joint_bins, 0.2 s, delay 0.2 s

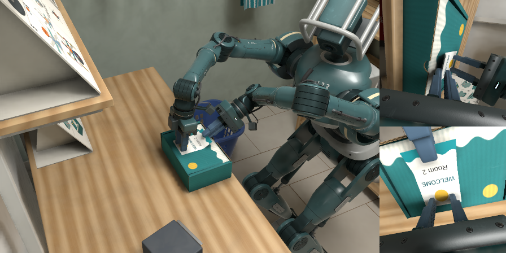R joints 109 3 -106 53 -71 87 45, 585 -23 944, 10 0 -99, -3 100 -1, 30. L joints 122 4 -116 114 -127 80 30, 491 -25 949, 87 2 -49, 49 -2 87, 7. Torso joints 269. Base. Camera 946 902 1840, -30 -71 -64, -92 40 -2

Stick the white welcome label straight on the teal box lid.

128 128 128 128 128 128 128 70 130 128 130 130 130 130 128 28 128 128 128 128
